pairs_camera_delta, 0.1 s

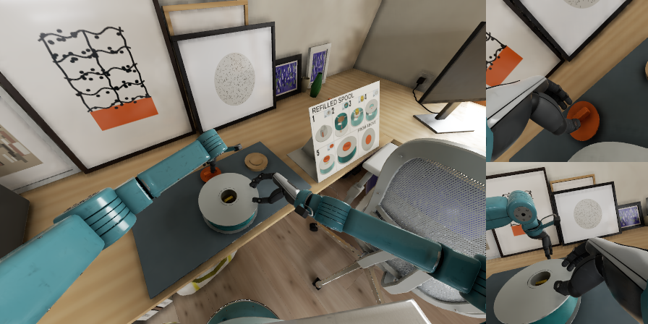R 39 94 555, -84 33 44, -8 -86 51, 34, tips 15 23 124, 21 71 126, 4 71 125. L -131 16 685, 0 67 74, 55 61 -56, 33, tips 15 -23 124, 21 -71 125, 4 -71 125. Base. Camera 583, 0 -68 -74

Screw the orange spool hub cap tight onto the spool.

R: position x=+0 y=+0 z=+0 rotation rx=+0.0 ry=+0.0 rz=+0.0 thumb thumb_x=+0 thumb_y=+0 thumb_z=+0 index index_x=+0 index_y=+0 index_z=+0 middle middle_x=+0 middle_y=+0 middle_z=+0 | L: position x=-1 y=+11 z=+12 rotation rx=+0.0 ry=-2.4 rz=-2.6 grip=-8 thumb thumb_x=+0 thumb_y=-4 thumb_z=+0 index index_x=+0 index_y=+4 index_z=+0 middle middle_x=+0 middle_y=+5 middle_z=-1 | base forward=+0 left=+0 turn_left=+0.0
